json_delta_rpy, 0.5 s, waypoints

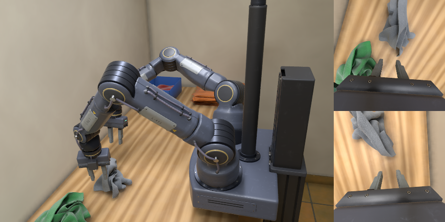R 574 -104 112, 0 17 -98, 100 -8 -2, 38. L 509 175 124, 4 -16 -99, -93 -36 2, 36. Base. Camera -46 979 809, 29 -86 -41, -95 -29 -5

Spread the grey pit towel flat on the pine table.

{"right": {"position": {"x": 0.0, "y": -0.3, "z": 0.0}}, "left": {"position": {"x": -13.3, "y": -31.5, "z": 2.6}, "rotation": {"roll": 1.5, "pitch": -9.4, "yaw": 32.9}, "grip": 0.30}, "base": {"forward": 0.0, "left": 0.1, "turn_left": 0.0}}
